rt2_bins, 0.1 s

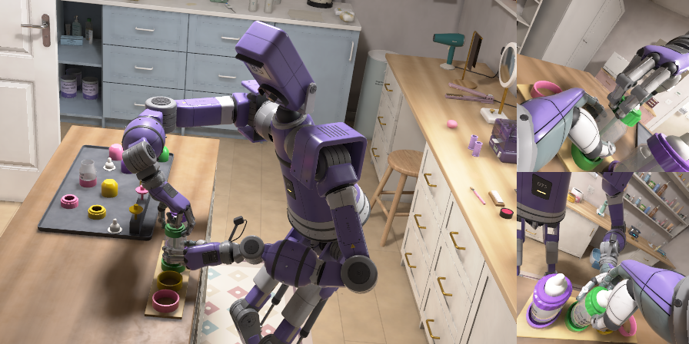R 451 62 142, 0 -1 -100, -65 76 -1, 48, tips 14 15 124, 24 79 125, 6 79 125, -10 41 65. L 447 67 79, 31 -90 -31, -95 -33 0, 49, tips 15 -16 124, 24 -79 126, 6 -79 126, -10 -43 55. Base. Camera 1128 1507 1155, -48 -75 -46, -86 49 10

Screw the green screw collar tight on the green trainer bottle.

0 128 128 127 128 128 89 169 128 128 128 128 128 128 128 128 128 128 128 127 128 128 128 128 128 128 165 128 128 128 128 128 128 128 128 128 128 128 128 128 128 128
